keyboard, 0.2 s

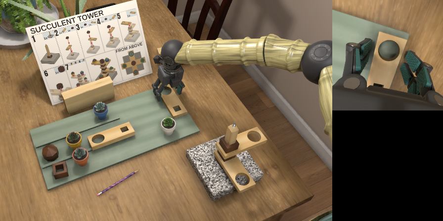R 28 1082 971, -7 99 14, 91 0 42, 75. Camera 1123, 2 78 63, 100 -2 0

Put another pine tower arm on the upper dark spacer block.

> f4
